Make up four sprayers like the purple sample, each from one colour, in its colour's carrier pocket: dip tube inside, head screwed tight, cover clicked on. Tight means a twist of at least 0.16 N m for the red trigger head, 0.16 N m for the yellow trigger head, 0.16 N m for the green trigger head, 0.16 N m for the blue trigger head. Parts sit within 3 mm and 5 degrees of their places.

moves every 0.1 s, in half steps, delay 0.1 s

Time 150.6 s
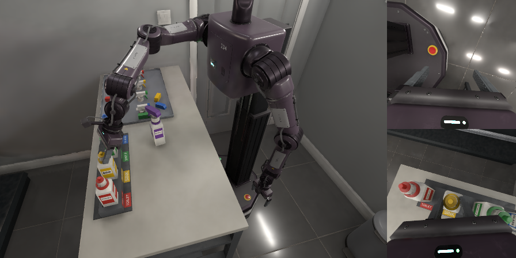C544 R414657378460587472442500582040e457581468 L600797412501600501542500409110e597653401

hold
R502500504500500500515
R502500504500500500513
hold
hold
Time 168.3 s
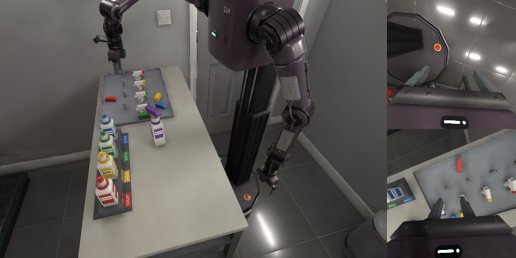C544 R403639509488599500501500600042e459544559 L600766412501600501542500409110e596622401

R504544618502484492500e536530542
R504544616502486494500e532526534
R504544618502488494500
R504542618502488494500
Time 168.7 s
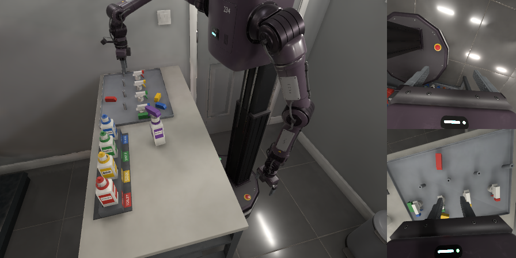C544 R404649536494600499489500599042e468552569 L600766412501600501542500409110e596622401

R504544616502488496500
R504546616502490496500
R502544616500492498500
R502546604500494498500e488522490
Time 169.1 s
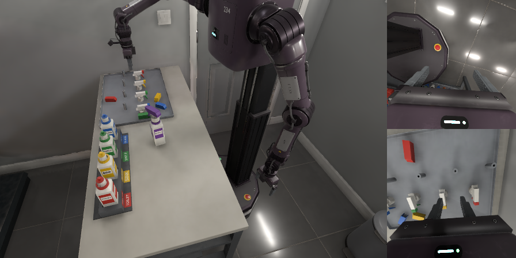C544 R404660562498600500480500598042e470555572 L600766412501600501542500409110e597622401

R502548588502496498500e482526480
R504544556
R502538526502498500500
R502524510
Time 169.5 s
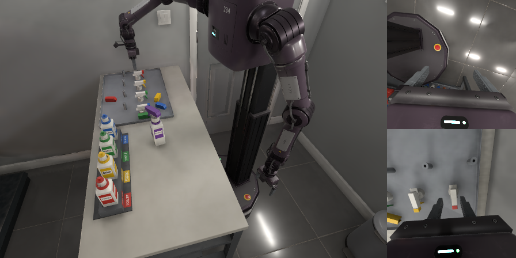C544 R405672582500600500477500597042e466561567 L600766412501600501542500409110e596622401

hold
R504498498
hold
hold
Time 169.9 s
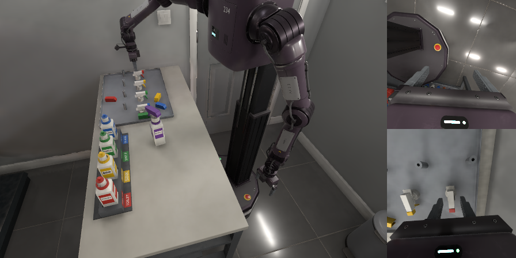C544 R405674583500600500476500597042e466562567 L600766412501600501542500409110e596622401

hold
hold
R502496496
hold
hold
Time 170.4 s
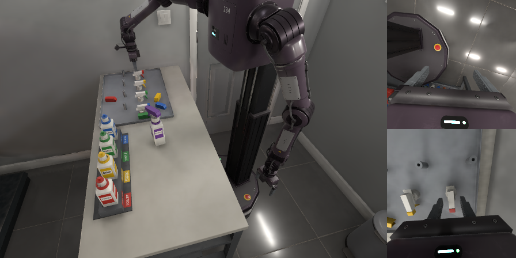C544 R405674582500600500476500597042e466562567 L600766412501600501542500409110e596622401

hold
R504512500
R506528498
R504534498498500500500
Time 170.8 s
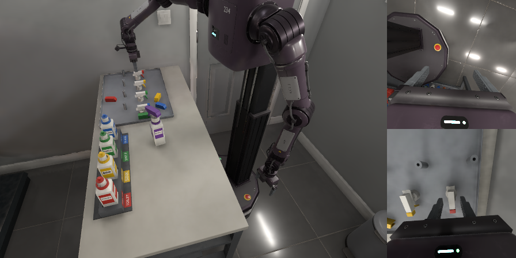C544 R405676583500600500476500597042e465562567 L600766412501600501542500409110e596622401

R502530498498500500460
R502520500500500502460
R504510500500500502460
hold
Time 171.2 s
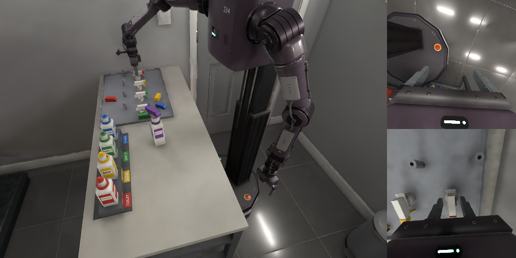C544 R405683583500600499476501597038e463566564 L600766412501600501542500409110e597622401

R502498498500500500462
R502498498
hold
hold
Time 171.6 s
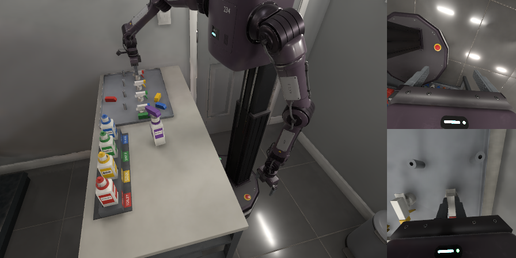C544 R405683582500600499476501597016e463566564 L600766412501600501542500409110e596622401

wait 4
R504498500
hold
hold
R504474500
R504446496
R502432478
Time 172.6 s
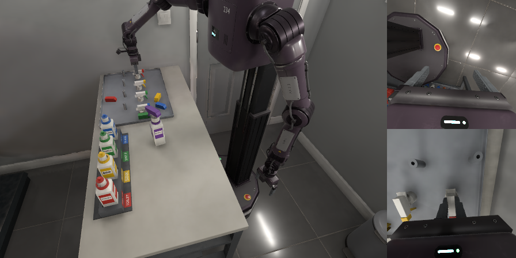C544 R405677582500600500476500597016e465563567 L600766412501600501542500409110e596622401

R502432458500502500500
R500438428
R498448402500502500500
R496458386500504500500
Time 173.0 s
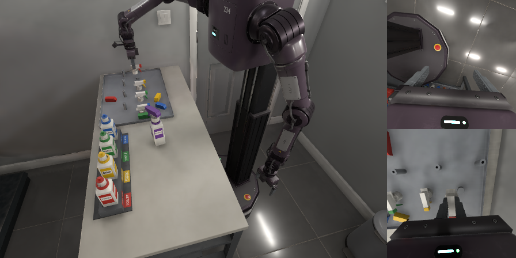C544 R404664567499600500477500597016e470558571 L600766412501600501542500409110e596622401

R498464382
R498464380500504500500
R498464380500506498500
R498464380500504498500
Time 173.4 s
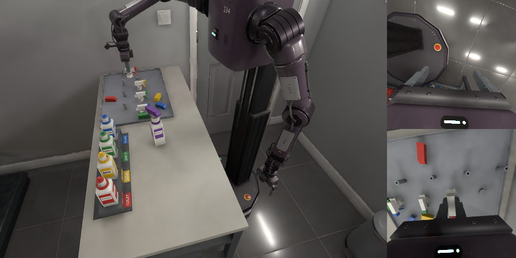C544 R403656541500600500481500598016e465556567 L600766412501600501542500409110e596622401

R498466380500504500500
R498466380500506500500e460488450
R498464380500506500500e456486442
R498464380500506500500e456490440
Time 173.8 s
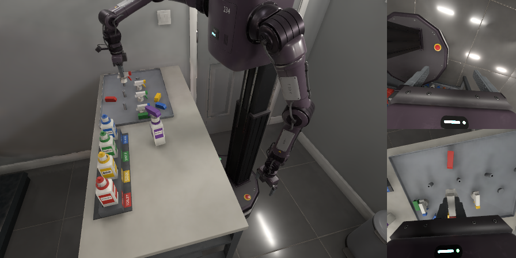C544 R402650518500600500485500599016e458555560 L600766412501600501542500409110e596622401

R500466378498508500500e460486432
R500466380498506500500e460472418
R498464380500506500500e464468412
R498464382500506500500e470464404
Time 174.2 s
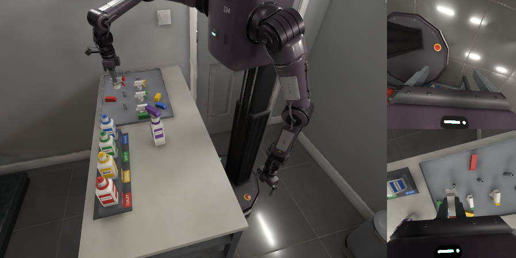C544 R400642491500600500489500599016e449551544 L600766412501600501542500409110e596622401

R498464382500504500500
R498462380500504502500e484478396
R500466382500504500500e492478388
R496466382500504500500e502482382
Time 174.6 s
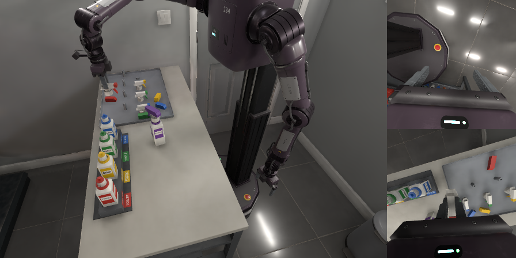C544 R399634461500600500494500600016e443543516 L600766412501600501542500409110e596622401

R498468384e512486378
R498474394500502502500e520496386
R498484410e526508392
R500502438
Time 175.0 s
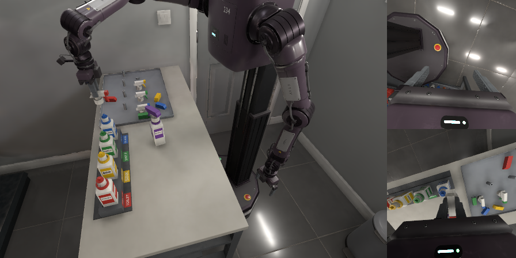C544 R398629437500600500496500600016e447542490 L600766412501600501542500409110e596622401

R500514464
R500512488498502500500
hold
hold
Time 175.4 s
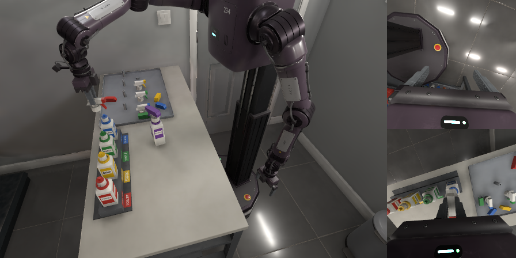C544 R397631431500600500497500600016e449545484 L600766412501600501542500409110e597622401

hold
R504500502
hold
B501503502
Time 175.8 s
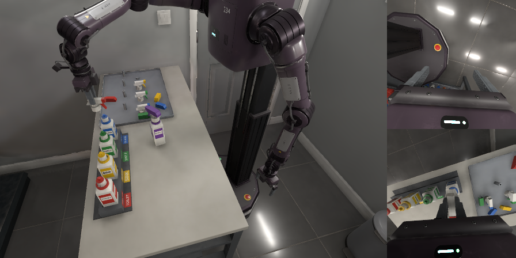C544 R397631431500600500496500600016e449545484 L600766412501600501542500409110e597622401

B504512509
B507524518
B510536526
B512545532
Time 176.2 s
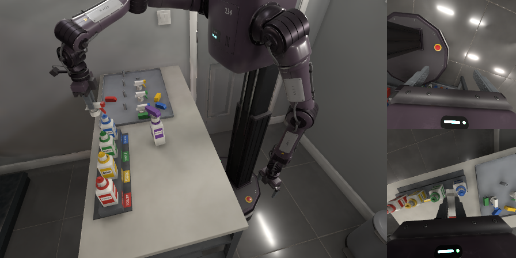C544 R399631420500600499493501600016e449545476 L603766407501600500545500411110e599622397

B514551537
R504496498 B514553538
B514551537
B513545533
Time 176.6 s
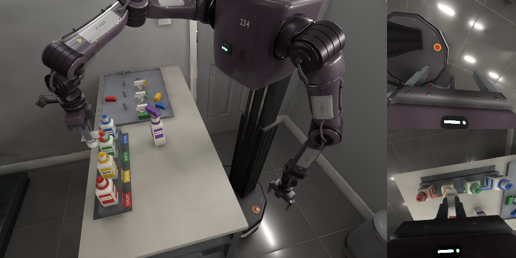C544 R413631372500600500480500598016e455545433 L616766386501600501556501417110e615622375

B511538528
B507527520
B504515511
hold
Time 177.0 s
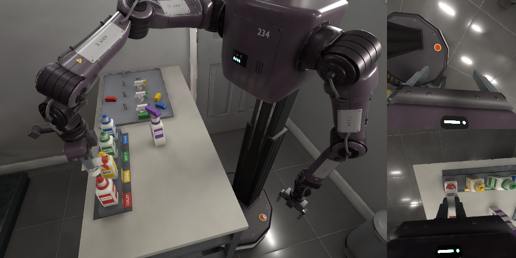C544 R422631350500600500474500597016e459544416 L623767377501600501562501421110e622622367

hold
hold
hold
hold
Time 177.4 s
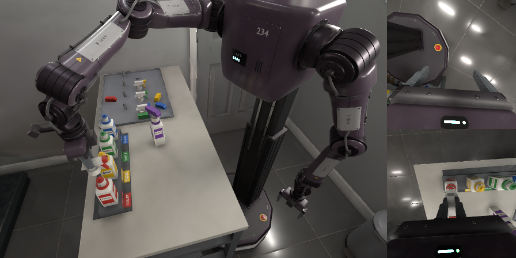C544 R421631352500600499474501597016e459545414 L623766378501600501562500421110e623622366

hold
hold
hold
hold
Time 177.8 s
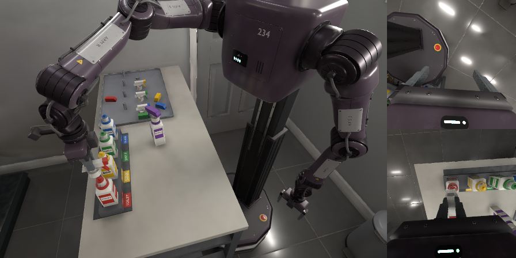C544 R422631350500600500474500596016e460545413 L624766377501600501562500421110e623622366

hold
R503512505
R503526507
R503528507
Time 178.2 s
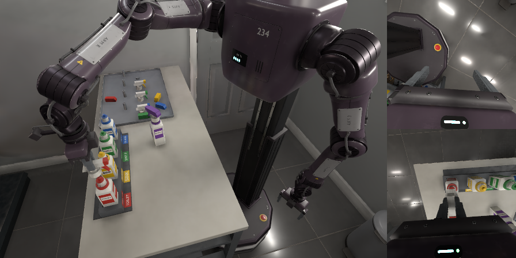C544 R422633351500600500474500596016e460545413 L623766378501600501562500421110e623622366

R501522506
R501512506
hold
hold
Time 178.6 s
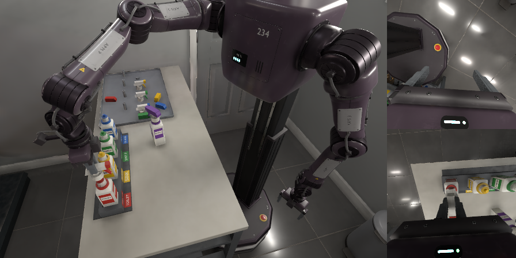C544 R422637351500600500474500596016e459548414 L623766378501600501562500421110e623622366

hold
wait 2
R501498506
hold
hold
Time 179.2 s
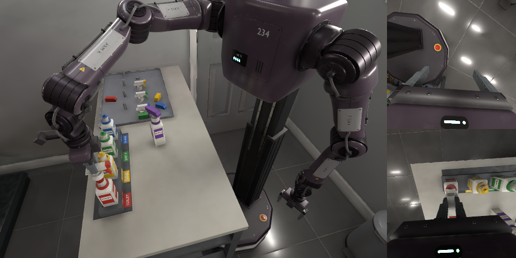C544 R422637352500600500474500596016e459548414 L623766378501600501562500421110e623622366

hold
R502504500
R502512499
R504516501
R503516503
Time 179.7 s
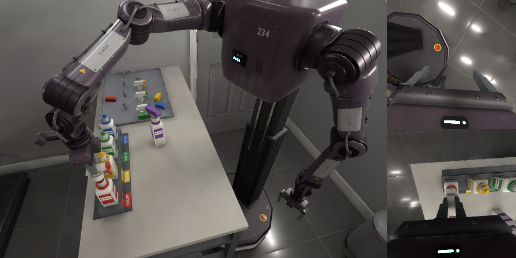C544 R422639351500600500474500597016e459549413 L623766378501600501562500421110e623622366

R501516504
R501516504
R501512502
R501508502
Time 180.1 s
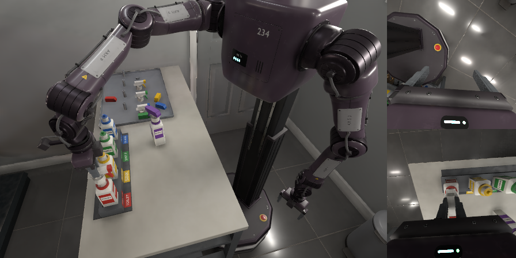C544 R422643351500600500474500596016e459551413 L623766378501600501562500421110e623622366

R501508502
hold
hold
hold
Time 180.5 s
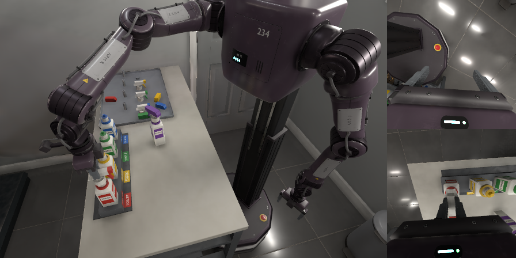C544 R422644351500600500474500596016e460552412 L623766378501600501562500421110e623622366

hold
R503502505
hold
hold
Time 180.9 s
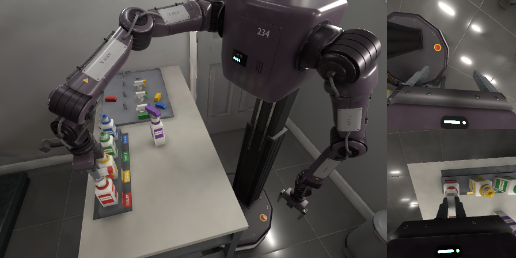C544 R422644351499600500474500596016e460552413 L623766378501600501562500421110e623622366

R501502502500522498500
R501502502500546498500
R503504503500566500500
R503504505500584500500
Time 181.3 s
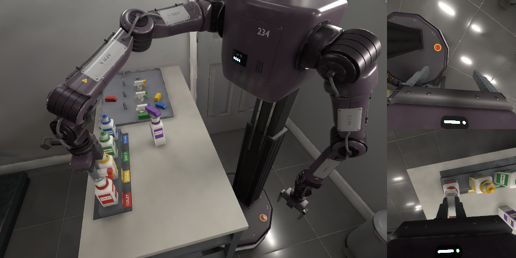C544 R422644351500600500497500600016e460554412 L623766378501600501562500421110e623622366

R503504505499598498500
R501504504499604498500e501512496
R503504505500608498500e506504493
R503504503500608498500e506504493
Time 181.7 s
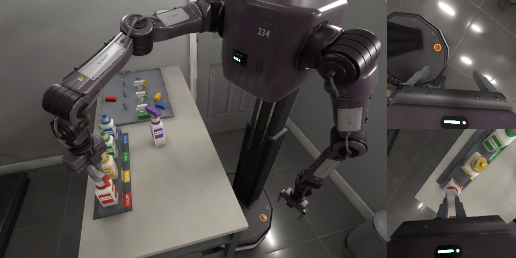C544 R422644351500600500558501582016e460556412 L623766378501600501562500421110e623622366

R503504505499608498500e502502499 Le500500498
R503504505499606498500
R503504505499606498500e500506498
R503504503499606498500e502500499
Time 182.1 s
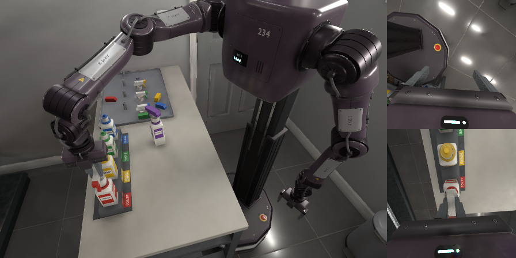C544 R422645351499600500599501513016e460557412 L624766378501600501562500421110e623622366

R503504503499608498500
R503504503499608498500e500504498
R503504503499606498500
R503504503498604500500e498504501
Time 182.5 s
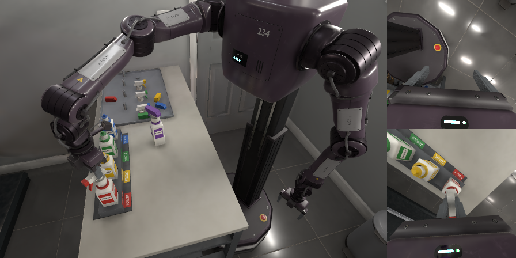C544 R422645351500600500577500436016e460556412 L623766378501600501562500421110e623622366

R503504503498598500500
R501504502499588498536
R501504502499566498500
R503504503498544500500
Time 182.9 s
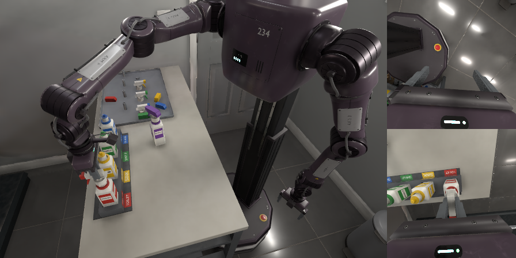C544 R422645351500600500514500401016e461558411 L623766378501600501562500421110e623622366

R503504503498522500500
hold
hold
hold
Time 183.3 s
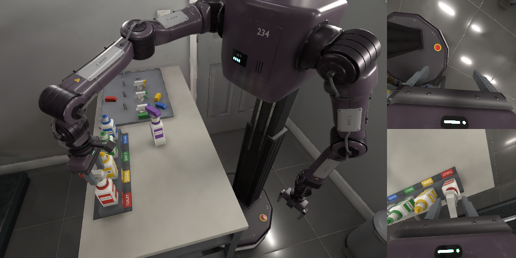C544 R422646351500600500493500400052e460559412 L623766378501600501562500421110e623622366

hold
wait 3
R503496505
hold
hold
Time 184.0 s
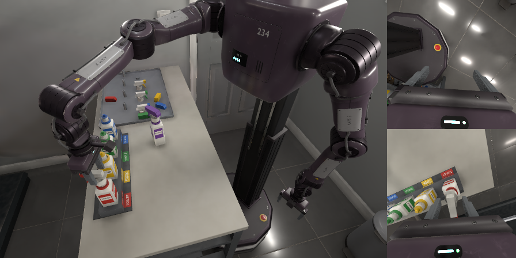C544 R422645351500600499494499400052e460559412 L623766378501600501562500421110e623622366

hold
R501484502500478500500
R501468502500450500500
R503466503500422502500e495460505
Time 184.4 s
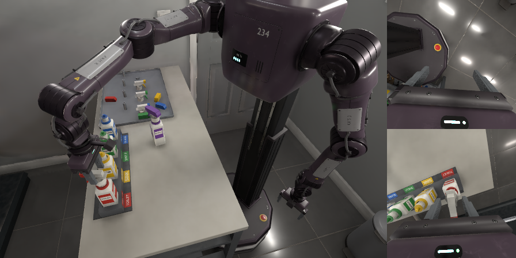C544 R422643351500600499506499400052e460557412 L623766378501600501562500421110e623622366

R503472505500400502500e499454506
R503484507500390500500e500466500
R501494504500390500500
R501498504500390500500
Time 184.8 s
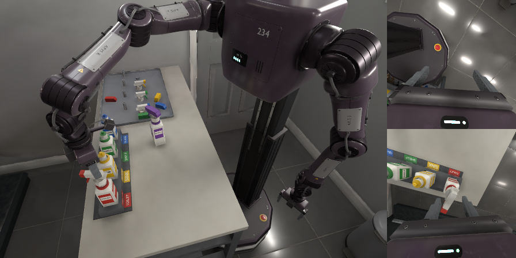C544 R422638351500600499566500425052e459549414 L623766378501600501562500421110e623622366

R501500502500388500500
R501500502500388502500
R501498502500390502500e500498498
R501498504500390500500
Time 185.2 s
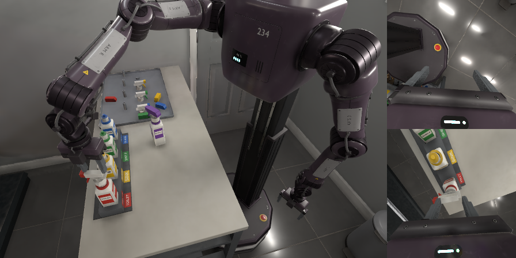C544 R422638351500600499600500502052e460545414 L623766378501600501562500421110e623622366

R501500504500388500500e503504495
R501498502500388502500e500506498
R501498504500390502500e503506497
R501498504500390500500e501504496
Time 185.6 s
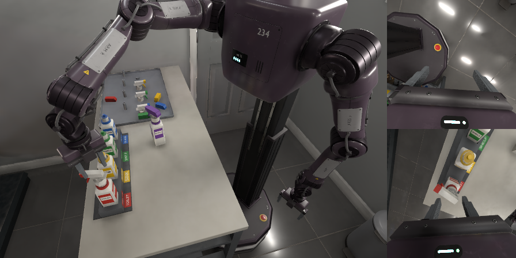C544 R422638351500600499564500577052e460546413 L623766378501600501562500421110e623622366

R501500504500388500500e501506496
R501500502500388502500e500504498
R501498502500388502500e503502497
R501496502500388500500e503502495
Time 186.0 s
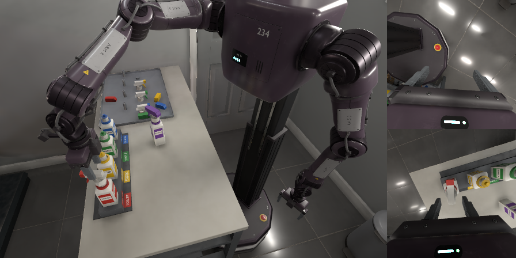C544 R422638351500600500484500599052e460546414 L623766378501600501562500421110e623622366

R503498503500388500500e503506495
R501500504500390500500
R501500504500390500500e500502498
R501498504498388500500e498508501
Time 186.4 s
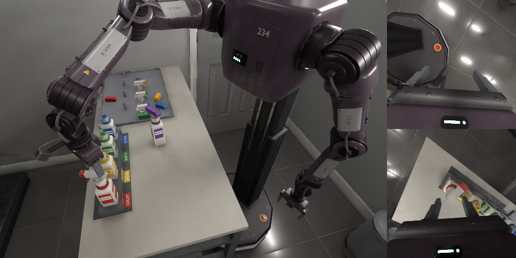C544 R422638351500600500414500552052e460545413 L623766378501600501562500421110e623622366

R501498504498388500500e500504500
R501498502500388502500e506502493
R501500502500390502500e503504495
R501504502500400500500
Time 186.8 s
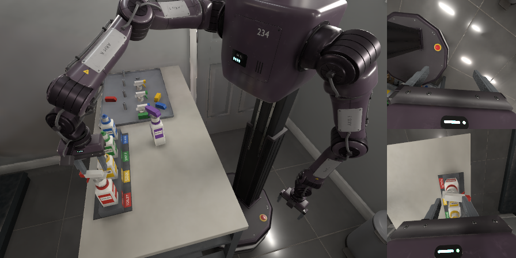C544 R422638351500600499409500459052e460546414 L623766378501600501562500421110e623622366

R501510504500410500500e503502495
R503518503500424500500
R501526504500442500460
R501522502500462500460
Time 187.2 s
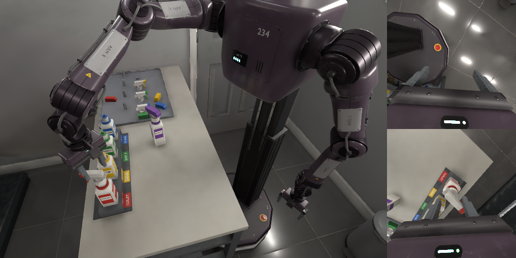C544 R422642351500600500452500412052e460546412 L623766378501600501562500421110e623622366

R501514502500480500460
R501506502500492500500
R501502504500498500460
R501498504498500501468
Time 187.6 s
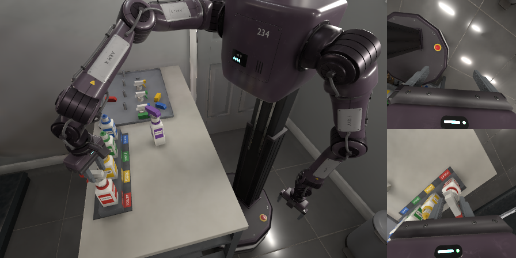C544 R422645351500600500465500406025e461547412 L623766378501600501562500421110e623622366

hold
R500498502500500500500
hold
hold
